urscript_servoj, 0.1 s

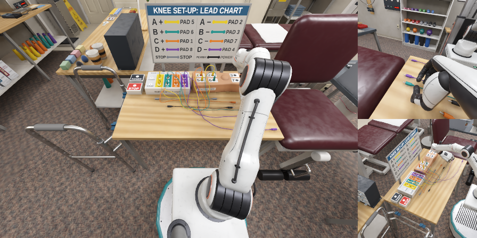R joints 17 40 77 -71 119 139, 540 -316 33, -1 -46 -89, -100 2 0, 3, tips 24 49 154, 25 85 157, 9 62 105, -14 57 94, -31 55 84. Torso joints 329. Base. Head 0 54. Camera 14 156 625, 58 0 -81, 0 -100 0
servoj([0.2892, 0.6948, 1.3387, -1.2439, 2.0762, 2.4300])
rq_move(249)
set_thumb([0.024, 0.049, 0.154])
set_index([0.025, 0.085, 0.157])
set_middle([0.009, 0.062, 0.105])
set_ring([-0.014, 0.057, 0.094])
set_little([-0.031, 0.055, 0.084])
set_torso([0.329])
set_base([0.000, 0.000, 0.0000])
set_head([0.0012, 0.9510])

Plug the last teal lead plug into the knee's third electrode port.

servoj([0.2928, 0.6974, 1.3454, -1.2438, 2.0619, 2.4444])
set_thumb([0.024, 0.048, 0.155])
set_index([0.025, 0.084, 0.157])
set_ring([-0.014, 0.058, 0.093])
set_little([-0.030, 0.055, 0.084])
